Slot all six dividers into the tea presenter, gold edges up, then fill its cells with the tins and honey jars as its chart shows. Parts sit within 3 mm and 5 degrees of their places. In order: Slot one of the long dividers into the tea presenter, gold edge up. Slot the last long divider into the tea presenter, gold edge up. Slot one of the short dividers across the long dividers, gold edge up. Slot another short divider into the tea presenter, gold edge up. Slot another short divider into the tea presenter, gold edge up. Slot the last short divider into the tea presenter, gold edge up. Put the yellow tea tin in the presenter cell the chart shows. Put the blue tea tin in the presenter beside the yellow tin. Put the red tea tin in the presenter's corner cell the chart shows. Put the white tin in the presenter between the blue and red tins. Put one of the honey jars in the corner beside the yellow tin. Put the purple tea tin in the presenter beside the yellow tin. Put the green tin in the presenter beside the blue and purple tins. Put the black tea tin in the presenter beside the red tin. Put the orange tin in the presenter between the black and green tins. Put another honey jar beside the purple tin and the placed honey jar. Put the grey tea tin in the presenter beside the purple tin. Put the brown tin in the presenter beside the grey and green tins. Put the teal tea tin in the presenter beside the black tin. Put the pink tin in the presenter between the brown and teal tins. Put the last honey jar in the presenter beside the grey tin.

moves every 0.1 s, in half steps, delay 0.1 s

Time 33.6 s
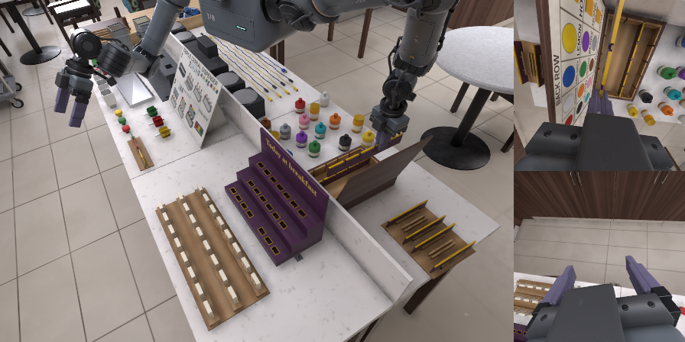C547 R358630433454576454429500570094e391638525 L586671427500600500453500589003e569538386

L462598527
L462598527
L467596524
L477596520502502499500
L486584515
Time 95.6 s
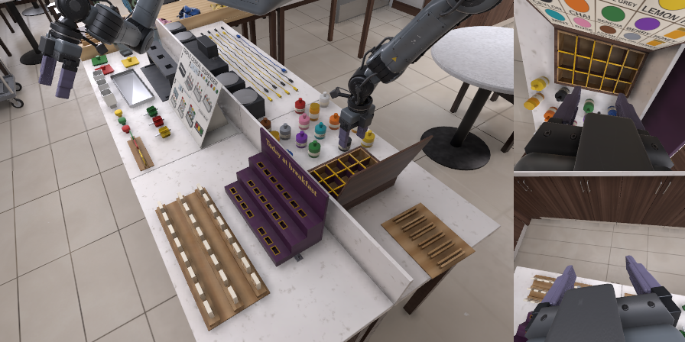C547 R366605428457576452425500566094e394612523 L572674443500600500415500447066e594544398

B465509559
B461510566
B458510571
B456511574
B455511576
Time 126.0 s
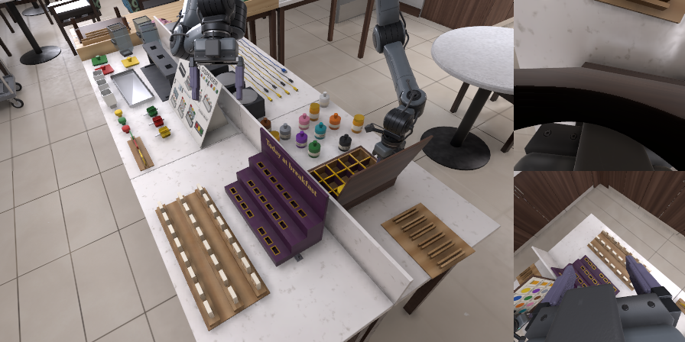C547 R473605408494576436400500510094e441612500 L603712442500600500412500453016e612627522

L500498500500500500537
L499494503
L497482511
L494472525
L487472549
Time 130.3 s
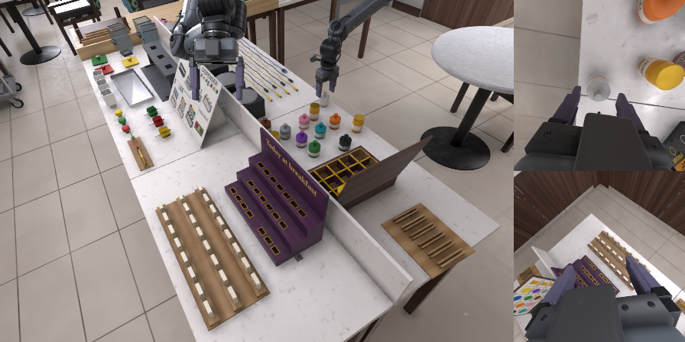C547 R473605408494576436400500510094e441612500 L572714568500600500412500452066e636601578

hold
L501502502500500500460
L500500500500500500460
L500500500500500500471
hold
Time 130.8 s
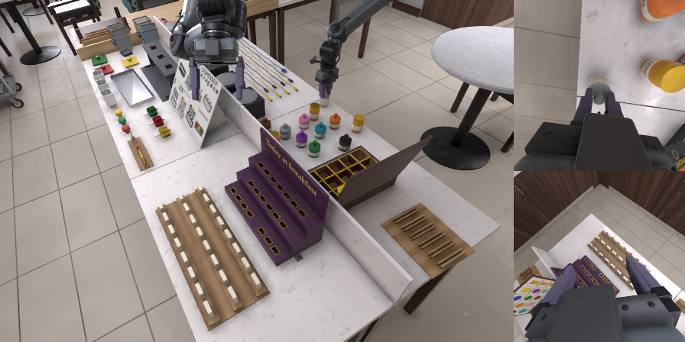C547 R473605408494576436400500510094e441612500 L572715568500600500412500452026e636601578

L500498500
L500496500
L502492499
L501478495
L503464485
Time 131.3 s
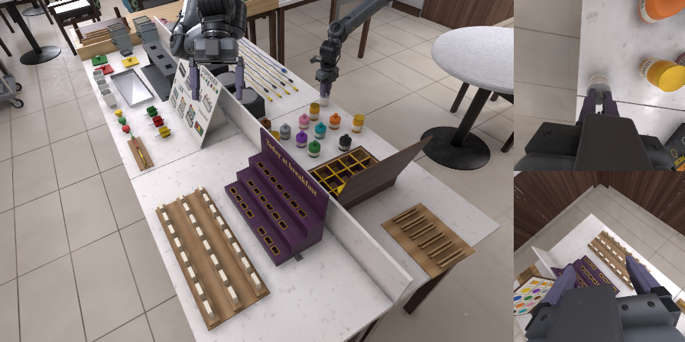C547 R473605408494576436400500510094e441612500 L572714568500600500412500452016e636601579

L504448463
L508438442
L512438426e537490472
L513446416
L513462407
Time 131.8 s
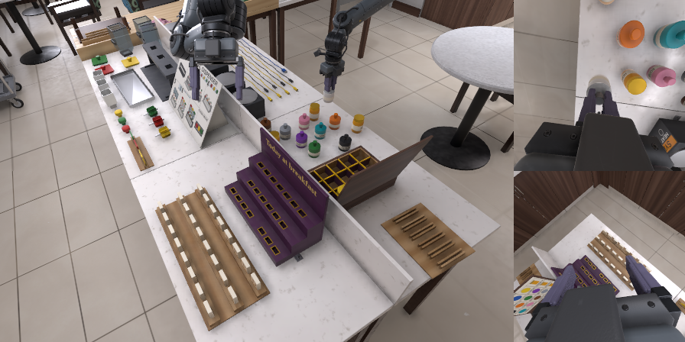C547 R473605408494576436400500510094e441612500 L575699554500600500412500452016e643597575

L511476403
L511482399
L511484396
L513490395e446514550
L514496397e404532565
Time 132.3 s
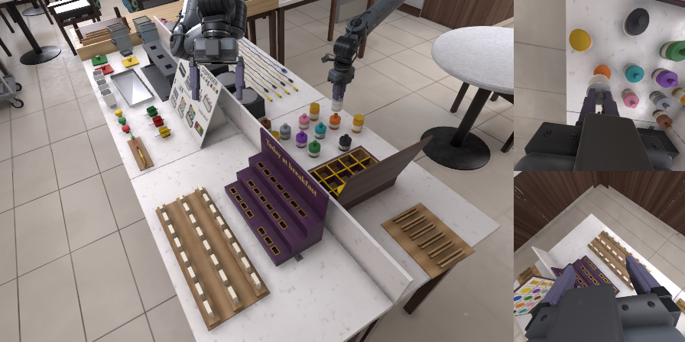C547 R473605408494576436400500510094e441612500 L578692526500600500412500452016e645598572

L516502396e373550553
L517504395e366560520
L516502393e374564486
L515502394e392564459
L513504395e414560437
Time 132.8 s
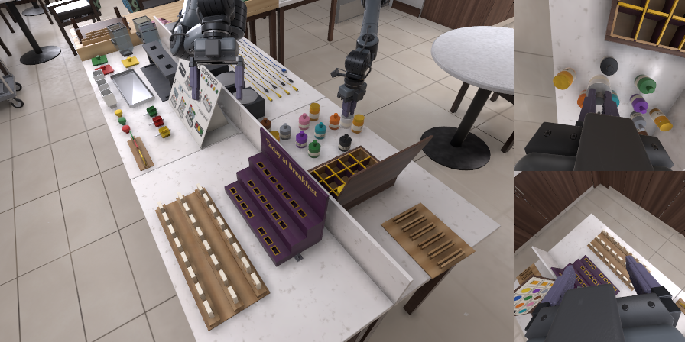C547 R473605408494576436400500510094e441612500 L582693498500600500412500452016e612611581

L515504394e436552422
L515502394
L515502394
L515502394
L513502395
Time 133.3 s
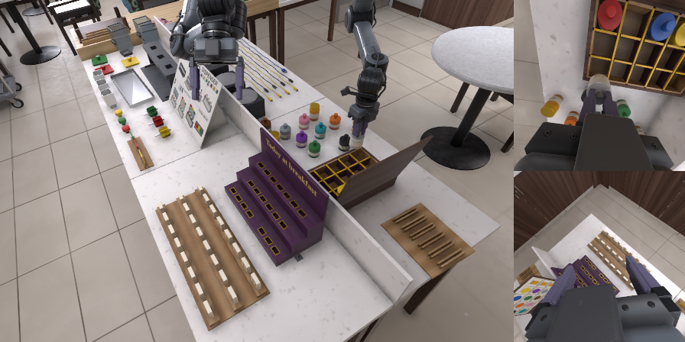C547 R473605408494576436400500510094e441612500 L586694469500600500412500452016e594625559

L514502397
L515504399
L513506407
L511510420
L509520444
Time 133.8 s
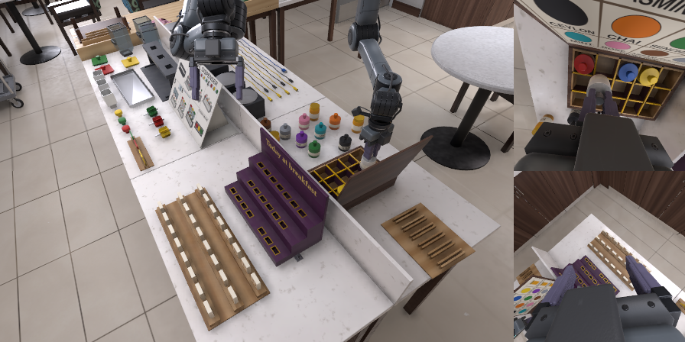C547 R473605408494576435400500510094e441612500 L590696440500600500412500452016e593630528

L504524467
L502516487
hold
L500500500
hold
hold
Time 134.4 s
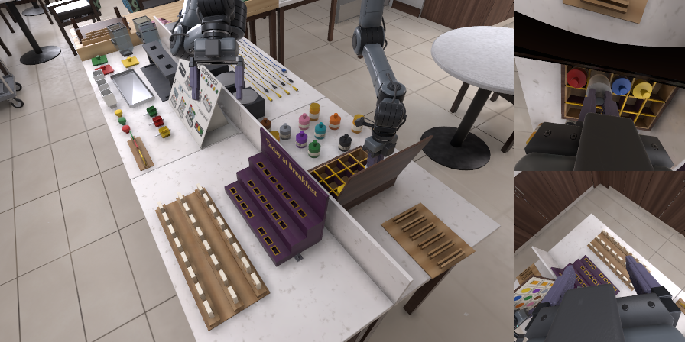C547 R473605408494576436400500510094e441612500 L591699435500600500412500452016e595629523

hold
L500506500
L500516500
L500528500
L500538500
L500542500
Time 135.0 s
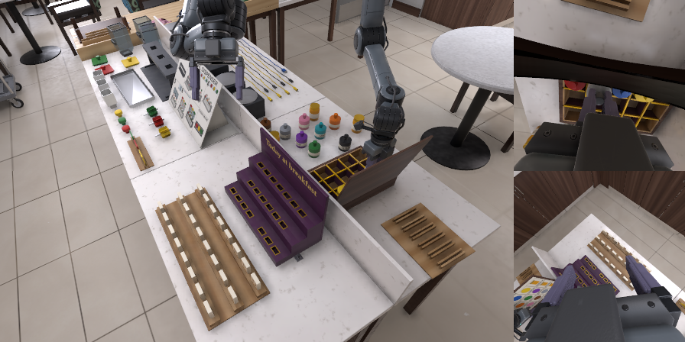C547 R473605408494576436400500510094e441612500 L591705435500600500412500452016e597629522

L500540500
L500530500
L500518500
L500508500
hold
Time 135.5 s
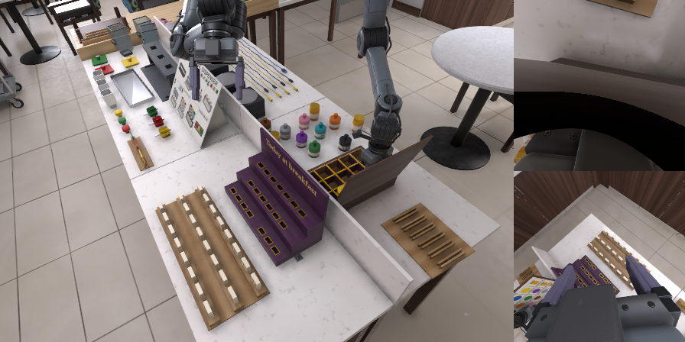C547 R473605408494576436400500510094e441612500 L591712435500600500412500452016e598629520

hold
L500502500500500500540
L500500500500500500540
L500500500500500500540
L500500500500500500540
L500498500500500500530
L500492500
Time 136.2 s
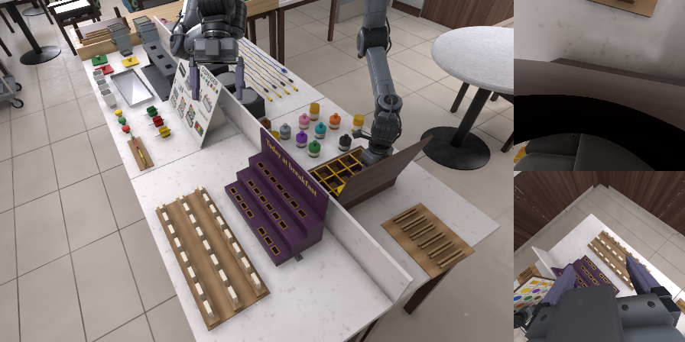C547 R473605408494576436400500510094e441612500 L591712435500600500412500452050e598629520

L500478504
L502464511500504500500
L502462531500510500500
L506466554500514500500
L509482583500522500500
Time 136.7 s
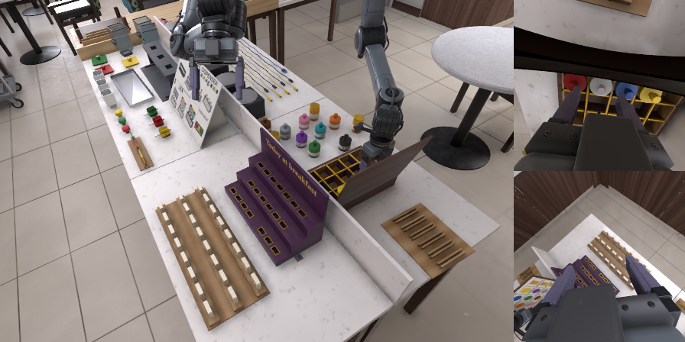C547 R473605408494576436400500510094e441612500 L591705438500600500410500456066e597630525

L513494601500528500500
L513502610500530500500e514490596
L513504610500530500500e519482593
L515504609502530499500
L513504610502530499500
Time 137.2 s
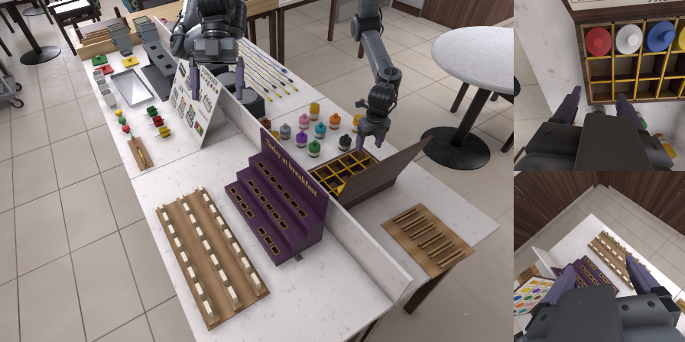C547 R473605408494576436400500509094e441612500 L595703468500600499402500482066e600626556

L513504610500530500500
L513506610501530502500
L512506609501530502500
L513506606500528500500
L514510603500528500500
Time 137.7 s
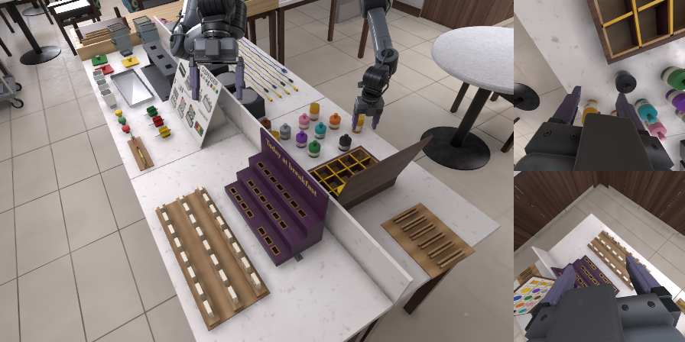C547 R473605408494576436400500510094e441612500 L598704495500600500400500508066e612616575

L512514595500526500500
L508518569500518500500
L505518544500512500500
L502512520
hold
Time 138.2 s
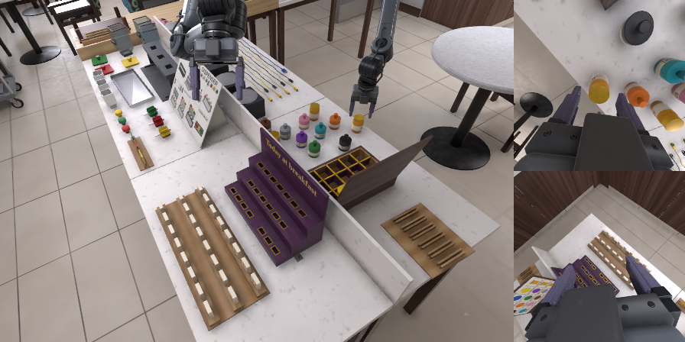C547 R473605408494576436400500510094e441612500 L600708518500600500404500529066e631600583

L500502500
hold
L500502500
L500514500
L500528500
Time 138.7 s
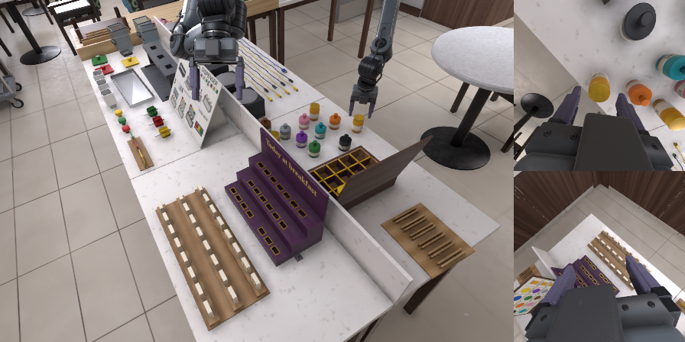C547 R473605408494576436400500510094e441612500 L600709518500600500404500529066e631601583

L500528500
L499518498
L500508500
hold
hold
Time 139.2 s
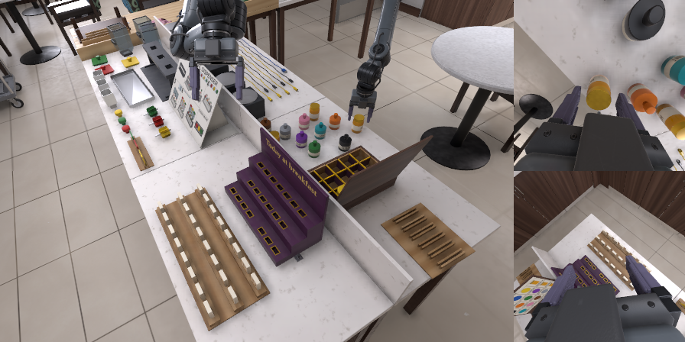C547 R473605408494576436400500510094e441612500 L600714518500600500404500529066e630603581

L500500500
L500500500500500500460
L500500500500500500460
L500500500500500500460
hold
L500500500500500500460
L500500500500500500460
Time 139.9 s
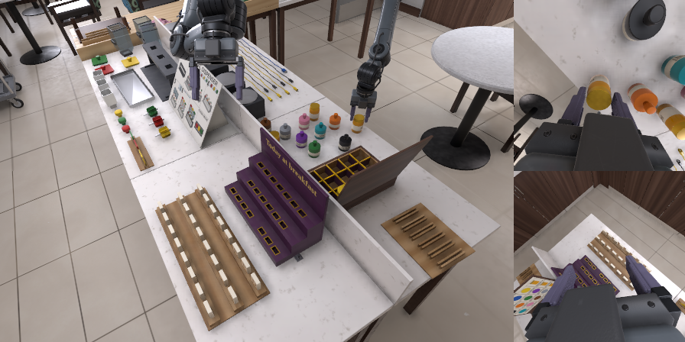C547 R473605408494576436400500510094e441612500 L600714518500600500404500529042e630603581

L499498498500500500490
L497482495500500500490
L494462485500500500490
L483446466
L473436446500498500500
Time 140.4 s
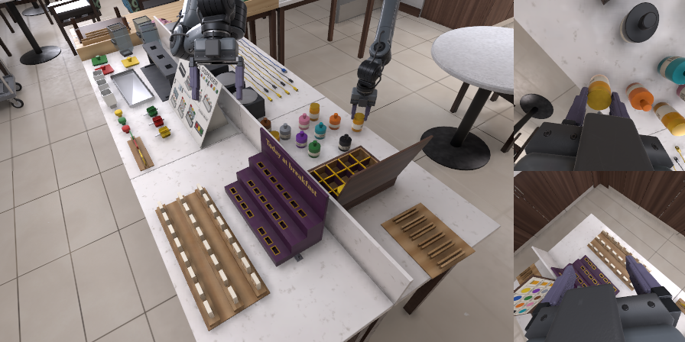C547 R473605408494576436400500510094e441612500 L600710516500600500404500529041e630602582

L466436430500496500500
L462442423
L458452416500498500500
L455464411500496500500
L454478404500496500500
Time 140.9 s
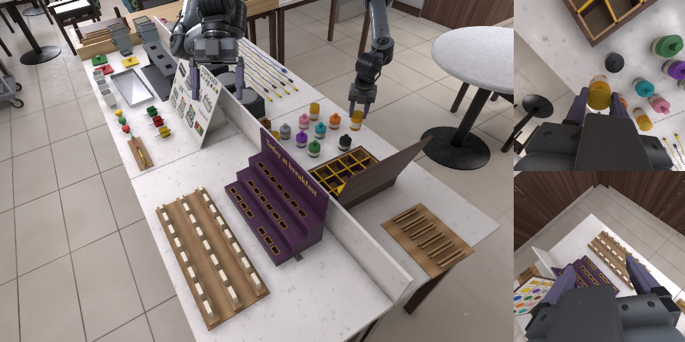C547 R473605408494576436400500510094e441612500 L591695498500600500404500527041e610614578

L452490403500496500500
L455494403
L454494404500498500500
L452496405498496501500
L451498404498496501500
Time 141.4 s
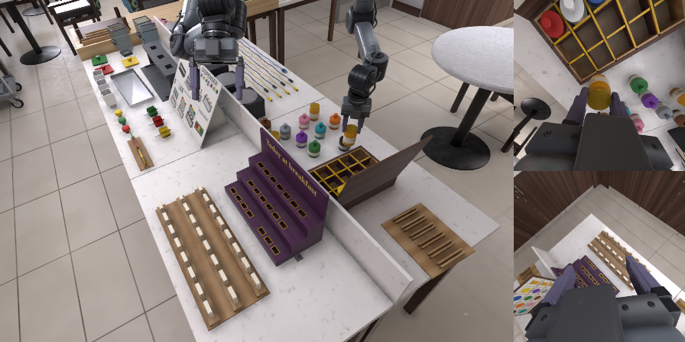C547 R473605408494576436400500510094e441612500 L577691469500600500403500523041e594628550

L455498403500496500500
L452496403500496500500
L452496405500496500500
L455498406498496501500
L455500403498496501500
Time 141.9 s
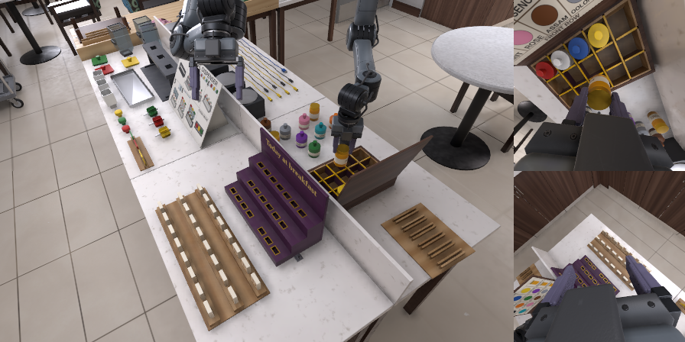C547 R473605408494576436400500510094e441612500 L565691445500600501402500520041e590630528

L458504404
L465516409498498501500
L474528420498496501500
L486532444e499470427
L493528467e501478451
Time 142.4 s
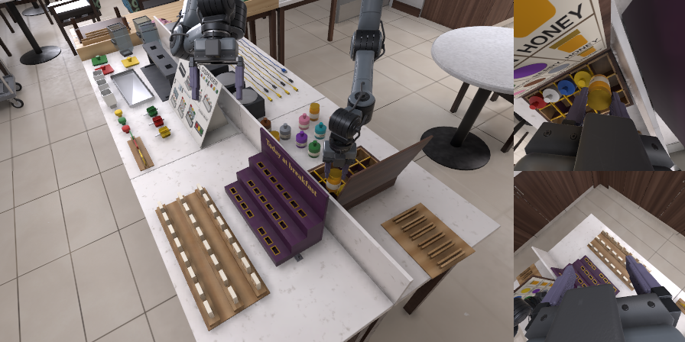C547 R473605408494576435400500510094e441612500 L555695420500600500401500516041e587624501

L497516488500500500500e501490478
L499506498
hold
L500498500
hold
hold
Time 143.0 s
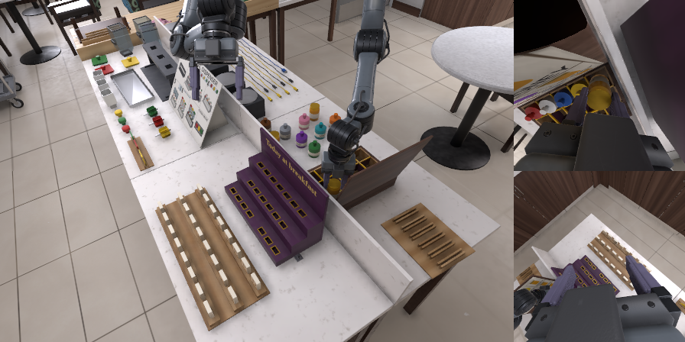C547 R473605408494576436400500510094e441612500 L554699415500600500401500516041e587621494

hold
L498498501
hold
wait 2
L500506500
L502516499
